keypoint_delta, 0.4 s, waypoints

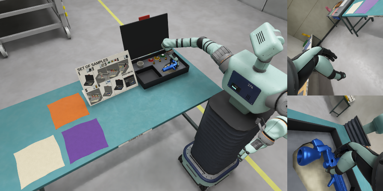R 255 1120 1339, -10 99 -10, 81 2 -59, 41, tips 12 12 105, 17 64 105, 4 67 105. L 467 876 409, 0 100 0, 85 0 52, 50, tips 13 -8 105, 18 -71 105, 4 -71 105. Base. Camera 1180, 0 75 66, 100 0 0

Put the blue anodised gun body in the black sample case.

R501507500511500491487500508t502523496i501489498m499491498 L500500500504500502496500497t500500500i500500500m500500500
